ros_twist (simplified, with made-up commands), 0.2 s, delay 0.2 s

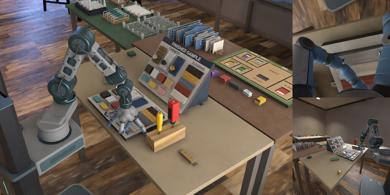R 367 -162 31, 0 0 -100, 94 34 0, 0, tips 0 -10 128, 108 0 150, 0 9 125, -109 0 150. Base. Camera -487 -1103 1137, 59 56 -58, 68 -73 -1

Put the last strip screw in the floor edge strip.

twist: {linear: {x: 0.000, y: 0.000, z: 0.000}, angular: {x: 0.00, y: 0.00, z: 0.00}}
gripper: {position: 0.000}
thumb: {thumb_x: 0.000, thumb_y: 0.000, thumb_z: 0.000}
index: {index_x: 0.000, index_y: 0.000, index_z: 0.000}
middle: {middle_x: 0.000, middle_y: 0.000, middle_z: 0.000}
ring: {ring_x: 0.000, ring_y: 0.000, ring_z: 0.000}
cmd_vel: {linear: {x: 0.000, y: 0.000}, angular: {z: 0.00}}
